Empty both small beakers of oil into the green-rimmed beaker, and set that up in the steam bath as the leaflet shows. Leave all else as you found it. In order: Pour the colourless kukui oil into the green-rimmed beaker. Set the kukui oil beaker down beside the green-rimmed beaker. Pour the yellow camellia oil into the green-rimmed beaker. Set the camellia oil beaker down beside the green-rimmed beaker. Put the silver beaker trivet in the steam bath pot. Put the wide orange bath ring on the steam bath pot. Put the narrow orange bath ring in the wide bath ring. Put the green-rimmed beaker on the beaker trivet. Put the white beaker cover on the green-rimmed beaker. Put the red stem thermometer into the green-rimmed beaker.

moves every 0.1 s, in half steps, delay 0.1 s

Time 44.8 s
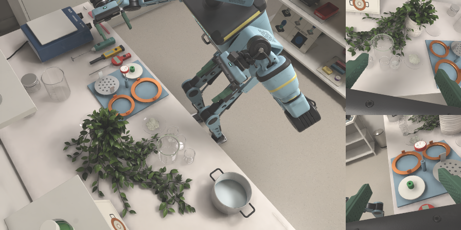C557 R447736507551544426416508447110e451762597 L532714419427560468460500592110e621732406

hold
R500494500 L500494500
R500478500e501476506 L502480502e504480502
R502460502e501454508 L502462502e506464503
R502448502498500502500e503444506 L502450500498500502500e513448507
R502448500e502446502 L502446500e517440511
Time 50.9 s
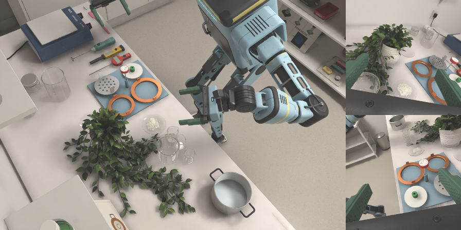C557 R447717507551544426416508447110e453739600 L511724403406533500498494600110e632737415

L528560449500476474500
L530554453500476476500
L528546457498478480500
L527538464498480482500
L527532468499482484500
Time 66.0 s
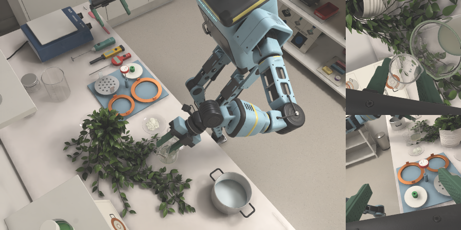C557 R447717507551544426416508447110e453739600 L497750378430567474571570489041e609737405

L505496494525476492500
L507496493526476494500
L510496495526476496500
L508494495526474496500
L508494495524472498500
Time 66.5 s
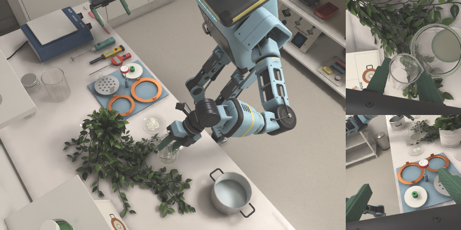C557 R447717507551544426416508447110e453739600 L499749377440577477573564523041e601738404

L508496497522472500500
L510494497522472500500
L512496497522472502500
L510496499522470502500
L510496499522470502500
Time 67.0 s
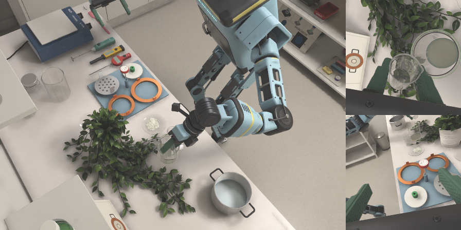C557 R447717507551544426416508447110e453739600 L502748376445581479562556555041e598738404

L510496499520472504500
L510498501521472506500
L510498503519470508500
L510498503519470508500
L512498501519472510500
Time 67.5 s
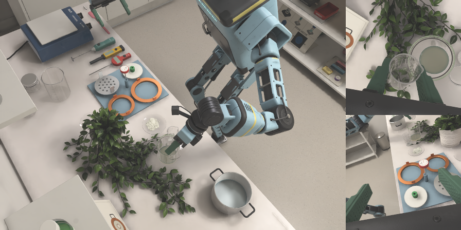C557 R447717507551544426416508447110e453739600 L504747376446582480540546580041e599738404

L514498501519472510500e518506504
L516500501519472512500
L520502500517472515500
L526506500517472517500
L528508500516474519500
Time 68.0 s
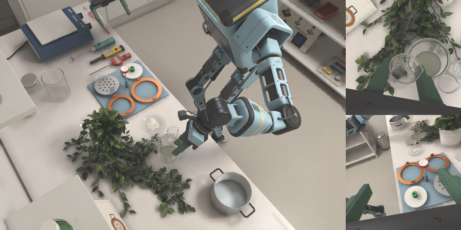C557 R447717507551544426416508447110e454739600 L509747376442578478511534593041e606739405

L528512502516474519500e550522518
L528518504516474521500e538548525
L529526506516474521500e533564533
L531530505516474519500e526572540
L531534505516474519500
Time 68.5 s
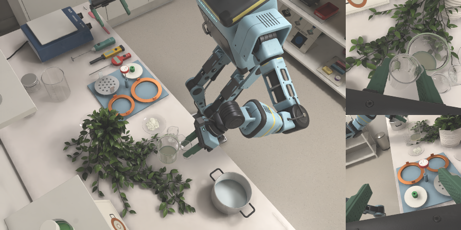C557 R447716507551544426416508447110e453739600 L517752377433569474482519596041e618747411

L529540506514474519500
L522542504512476517500
L516544503511480515500
L508546501509488511500
L500548498504492506500
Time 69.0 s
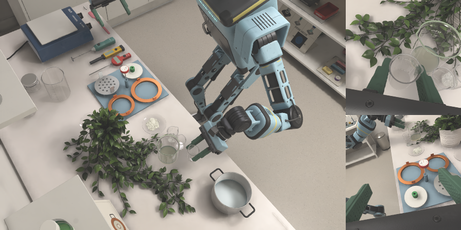C557 R447717507551544426416508447110e454739600 L523763379428561467460503592041e623766425

L494542497502496502500
L492536497
L496524498
L498516500
L500508500
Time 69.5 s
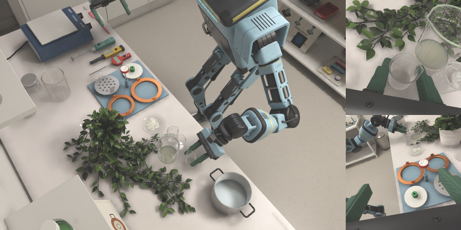C557 R447717507551544426416508447110e454739600 L522772378428561466458501591041e623772430

hold
hold
hold
hold
hold
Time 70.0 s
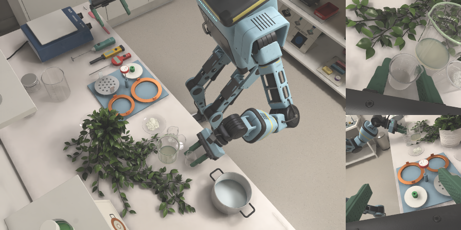C557 R447717507551544426416508447110e454739600 L522773378428561466458501591041e623772430

hold
R493500515 L500498500500500500517
R485500531 L500496500
R478500546 L504488504
R475500554 L510480505
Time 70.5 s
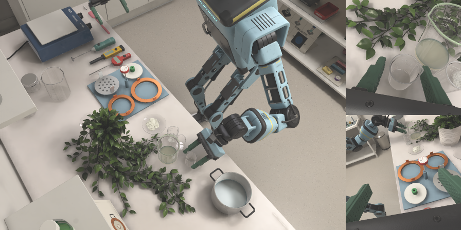C557 R444717512551544426416508447110e454739602 L522772378428561466458501591058e623772430

R471500559 L515468509
R471500561 L517456513
R471500559 L516450519500504500500
R473502557 L510450525500510500500
R476500546 L499456536500520500500
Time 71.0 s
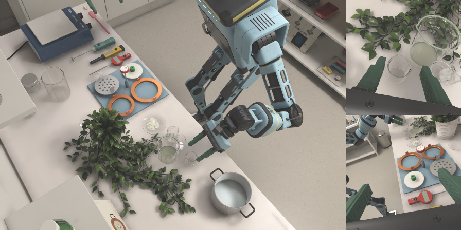C557 R436717527551543426416508447110e454738611 L526761382427561467459501591058e625769428

R481500536 L490462545500526500500
R490500519 L482474550502528500500
L478484548502528498500
L477490540500526500500
L480494530500520500500
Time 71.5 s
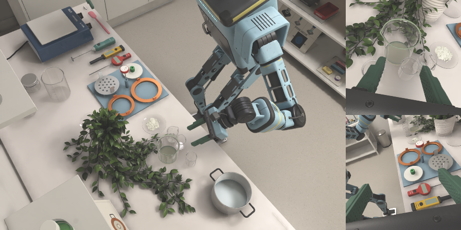C557 R433717534551544426416508447110e455737614 L522754394422561486482500598058e625764424

L489498517500512500500
hold
hold
hold
L498516498502504500490
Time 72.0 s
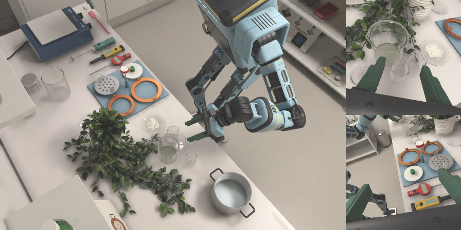C557 R433717534551544426416508447110e455737614 L520753397421561492490501599058e624762422

L496534498502508500500
L494546499500510500500
L492550499500512500500
L490546499500510500500
L490540499500506500500
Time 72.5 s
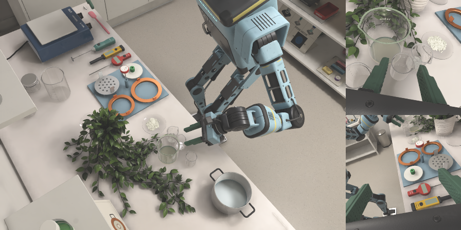C557 R433717534551544426416508447110e455737614 L518763397421561499498500600048e624765425

L488532501
L488526501
L490520501
L492516501
hold
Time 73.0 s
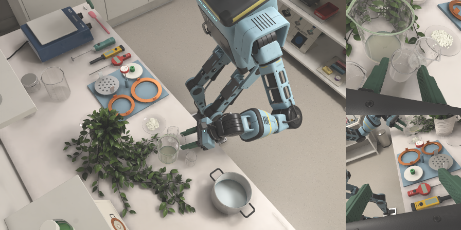C557 R433717534551544426416508447110e455737614 L515771397421561500500500600048e623768426

hold
L500500500
hold
L500500500500500500460
L500500500500500500460
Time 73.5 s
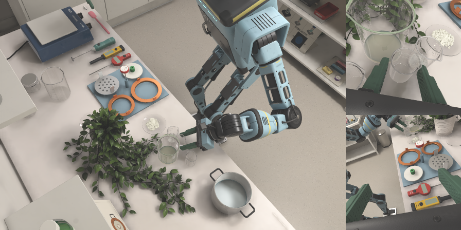C557 R433717534551544426416508447110e455737614 L515772397421561500500500600047e623768427

L500500500500500500460
hold
L502498500
L508486499
L516472499e504494498
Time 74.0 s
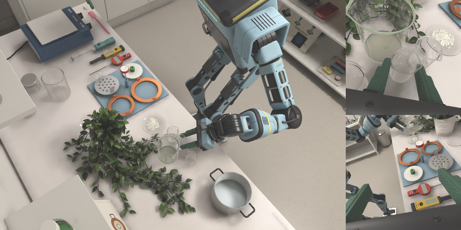C557 R433717534551544426416508447110e455737614 L515771397421561500500500600040e623768427

L524460498500500498500e505490494
L526450496
L517438490498500496500
L509430483494498495500
L493430470491496491500
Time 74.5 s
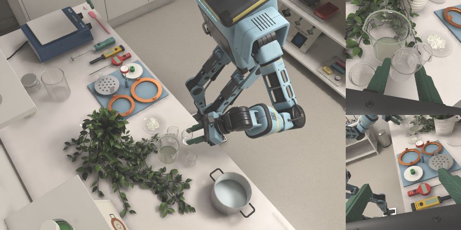C557 R433717534551544426416508447110e455737614 L521758395422563499500501600040e624764423

L480434460489496487500
L470450450487494485500
L463466445485494485500
L468484451485494487500
L474496456487494491500e476448480
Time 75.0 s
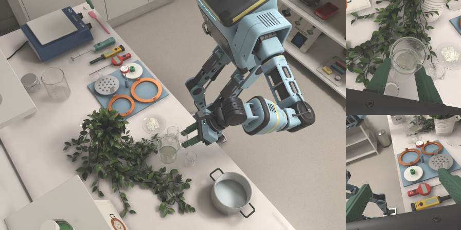C557 R433717534551544426416508447110e455737614 L514744383432572488496513599040e620739409

L481500471494496495500
R500500500 L491500489
hold
L500502500498500500500
hold
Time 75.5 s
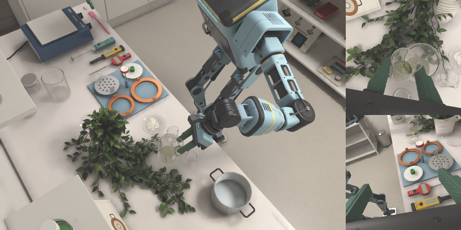C557 R433717534551544426416508447110e455737614 L511744378435574483494517598040e616732406

hold
hold
hold
hold
hold
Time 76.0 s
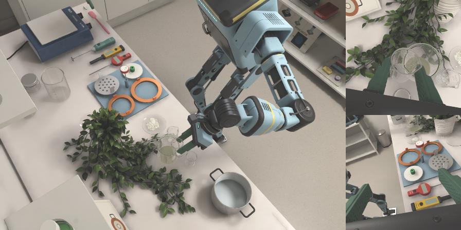C557 R433717534551544426416508447110e455737614 L511744378435574482494518598040e616732406

Le488522501
Le478542504
L500500500e472550506
L500498500e470546507
Le468544507
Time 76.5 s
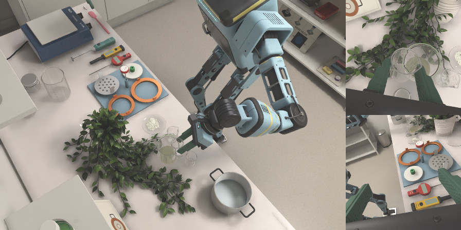C557 R433717534551544426416508447110e455737614 L511744378435574483494518598040e612740407

L498498500496506496500
L496498498491512493500
L496498496487518489500
L494500497483524487500
L492500495481526486500
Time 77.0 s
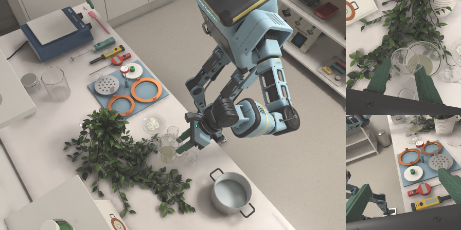C557 R433717534551544426416508447110e455737614 L510744377438577484506525597040e607743407

L492500495481528486500
L492500497481528488500
L490500497481528490500
L490500497481528490500
L488500497481528492500
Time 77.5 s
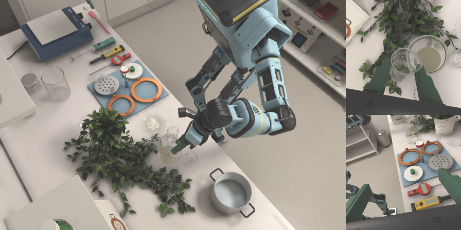C557 R433717534551544426416508447110e455737614 L508744376444581486535539585040e602740405

L488500499479530494500
L490500499479530494500
L490500499479530494500
L488502499480530496500
L488504501480528498500
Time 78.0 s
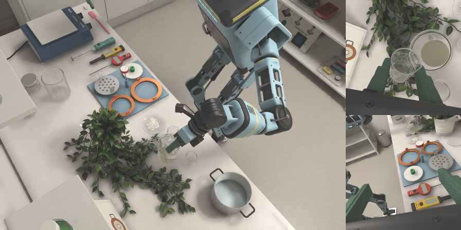C557 R433717534551544426416508447110e455737614 L505744376445583486559550563040e598739404

L488502501478528500500
L490502503478530500500
L490502503478530500500e500506502
L490502503478528502500
L490504503478528504500
